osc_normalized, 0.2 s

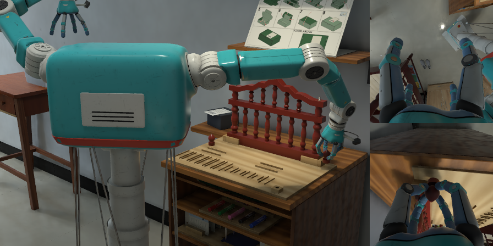R 302 -706 74, 28 13 -95, -20 98 8, 25, tips 0 -17 123, 19 0 123, 0 21 123, -18 0 123. L 439 312 504, 0 0 -100, 0 -100 0, 126, tips 0 73 123, 73 0 123, 0 -73 123, -73 0 123. Base. Camera -1501 -368 746, 95 11 -30, 11 -99 -1

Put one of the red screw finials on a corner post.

[-0.023, -0.013, 0.091, 0.000, 0.000, 0.000, 0.84, 0.000, 0.000, 0.000, 0.000, 0.000, 0.000, 0.000, 0.000, 0.000, 0.000, 0.000, 0.000, 0.000, 0.000, 0.000, 0.000, 0.000, 0.000, -1.00, 0.000, 0.000, 0.000, 0.000, 0.000, 0.000, 0.000, 0.000, 0.000, 0.000, 0.000, 0.000, 0.000, 0.000, 0.000]
